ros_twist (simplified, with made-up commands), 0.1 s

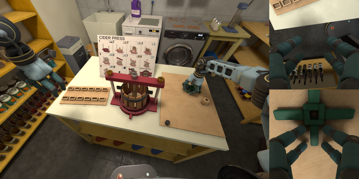R 567 -418 868, 0 0 -100, -76 -65 0, 29, tips 19 -22 131, 19 23 131, -19 22 131, -19 -22 131. L 422 299 1105, 0 0 -100, -40 -91 0, 43, tips 19 30 131, 19 -30 131, -19 -29 131, -19 29 131. Base. Head -4 50. Camera 131 -6 1421, 64 -5 -77, -7 -100 0

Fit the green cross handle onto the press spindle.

right_twist: {linear: {x: 0.000, y: 0.000, z: 0.000}, angular: {x: 0.00, y: 0.00, z: 0.00}}
right_gripper: {position: 0.029}
right_thumb: {thumb_x: 0.000, thumb_y: 0.000, thumb_z: 0.000}
right_index: {index_x: 0.000, index_y: 0.000, index_z: 0.000}
right_middle: {middle_x: 0.000, middle_y: 0.000, middle_z: 0.000}
right_ring: {ring_x: 0.000, ring_y: 0.000, ring_z: 0.000}
left_twist: {linear: {x: 0.000, y: 0.000, z: 0.000}, angular: {x: 0.00, y: 0.00, z: 0.00}}
left_gripper: {position: 0.043}
left_thumb: {thumb_x: 0.000, thumb_y: 0.000, thumb_z: 0.000}
left_index: {index_x: 0.000, index_y: 0.000, index_z: 0.000}
left_middle: {middle_x: 0.000, middle_y: 0.000, middle_z: 0.000}
left_ring: {ring_x: 0.000, ring_y: 0.000, ring_z: 0.000}
cmd_vel: {linear: {x: 0.000, y: 0.000}, angular: {z: 0.00}}
head: {pan: 0.00, tilt: 0.00}
